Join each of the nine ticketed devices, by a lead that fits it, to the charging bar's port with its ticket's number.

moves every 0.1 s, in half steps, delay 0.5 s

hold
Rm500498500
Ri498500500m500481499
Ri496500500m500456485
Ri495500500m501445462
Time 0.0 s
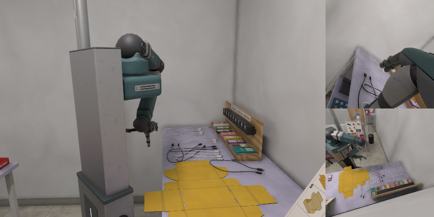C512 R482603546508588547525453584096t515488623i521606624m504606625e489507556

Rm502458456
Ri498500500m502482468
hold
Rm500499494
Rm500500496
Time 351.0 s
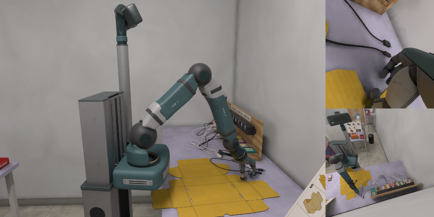C512 R604648503508598485587501549015t518526606i517567608m506544574e538516483

R484502481499502502500
R484502481499504502500
R484502481i500500499
R484502481500502500500
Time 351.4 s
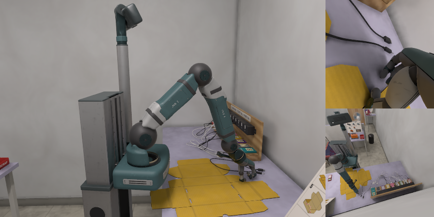C512 R602648501509598485588500548014t518526606i517567608m506544574e538516482

R484502481500502500500i500501500
R487502484500502500500
R491502490500502500500i500500501
Rt501498501
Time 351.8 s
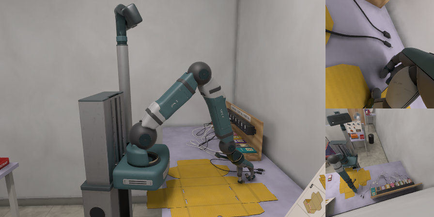C512 R599648497508599485589500545014t517527606i517567608m506544574e537515480

hold
R501502498
R501500498
R500482500
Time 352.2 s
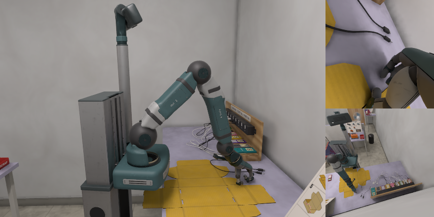C512 R596649493508598484590500544014t517527606i517568607m506544574e537514479

R499458508500498500500t500499501
R492444536500490500500
R483444567498482499500t500501500
R477450588498476499500
R471456598500474500500
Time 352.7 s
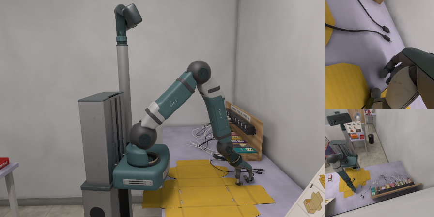C512 R595648493507598484590500544014t517526606i517567608m506544574e537514478

R473464603500474500500
R479474610500474500500
R488486614500474500500
R496496615501476498500
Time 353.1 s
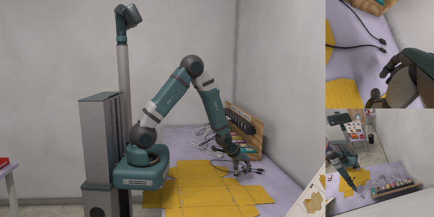C512 R594638500509598484587500550015t518526607i517568608m506544574e528507480

R502506616501478498500
R507514615500480500500
R508518613500482500500
R506520613501482498500
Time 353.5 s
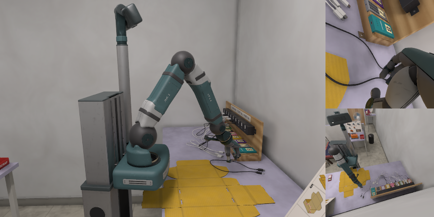C512 R589630522512598485575500566014t518526607i517568608m506544574e521504486

R499520612501484498500
R495518606501484498500
R495514586501488498500
R494510562501492498500
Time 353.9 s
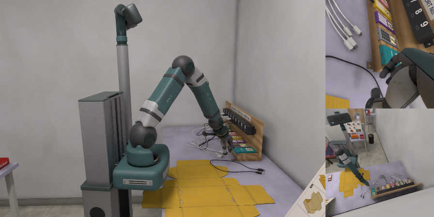C512 R590631546515598487563501577014t518526607i517568608m506544574e523509496

R495504533
R495502511500498500500
hold
hold
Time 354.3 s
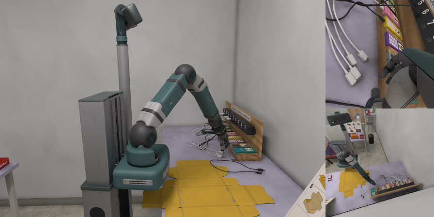C512 R591635569517598488553501585014t518526607i517568608m506544574e526518508

hold
hold
hold
R503498499
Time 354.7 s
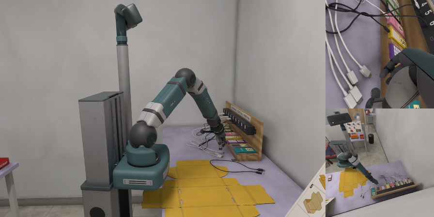C512 R590637577518598489549501587014t518526607i517568608m506544574e526522512

hold
R501500498
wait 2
R485510509504502502500t499502499i500498499
R471522518505502504500t500507497i501493497m500500498
R465536522504502506500t500503499i501497499m500500499
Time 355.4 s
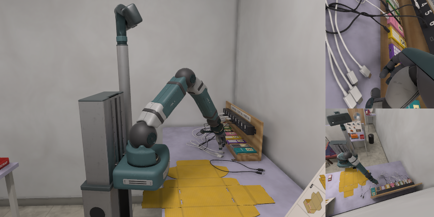C512 R591636577518598489549501587014t518526607i517568608m506544574e526522512

R467544521504502506500t501508497i501493497m500500497
R479542513t500499501i500499501m500500501
R491536505t500504499i500495499m500500499
R497520501t500496502i499504502m500500502
hold
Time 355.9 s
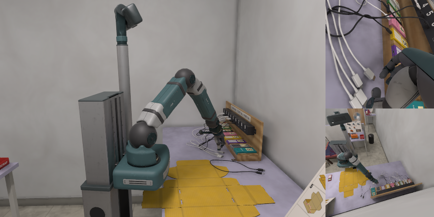C512 R588639579516598491550500587011t517529606i518565607m506544574e525523513

Rt500495503
hold
Rt501501503i501496500
hold
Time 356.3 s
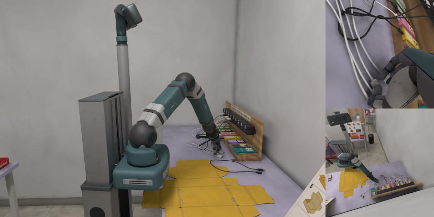C512 R583647582514599492551500586005t518533605i518561606m506543573e526527517

R501502498t501502502i501495500
Rt501502502i500495501
Ri500496500
R500504500i499500500
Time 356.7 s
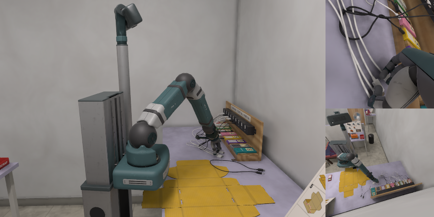C512 R583648582514599493551499586008t517531604i518565607m506543574e526528518

Rt500503500i500500499
R500504500
R500492500t500501501
R501480503t501501500i501496498m500500499
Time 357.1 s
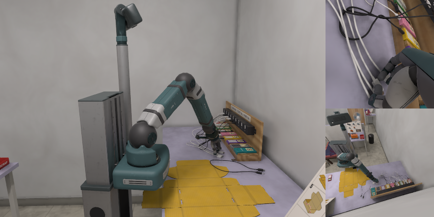C512 R583647582514599493551499586003t517534605i519559608m506543574e526527517

R508470512499494497500t501501499i501495498m500500498
R513468521496490494500t501502498m500500497
R514478523496490494500t500503501i500497501m500500501
R511486520498492495500i500497502
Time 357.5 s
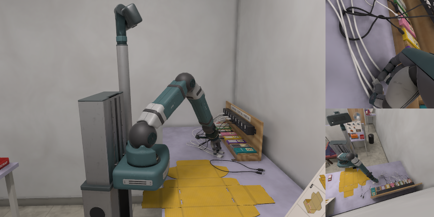C512 R583647582514599493551499586001t517536605i518560608m506543574e526527517

R507494509
Rt499503500i500497500
R500500500t500504500
Rt501504497i501495497m500500499
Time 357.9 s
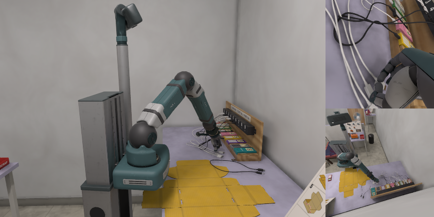C512 R584642584516598492548500588000t518537605i519555606m506543572e525525517

R498500499t501505496i501493496m500500498
R494506498504508506500t501502497i501497497
R486510497508518512500t500498499i500503499m500500501
R478516495512526518500t500495500i499507500
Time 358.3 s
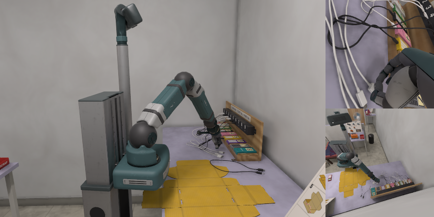C512 R586640587519598491545500590000t518540606i519553608m507543574e525526517

R476520495512532522500t500495501i499507501
R483524495510526517500
R488524497507516509500
R494524498
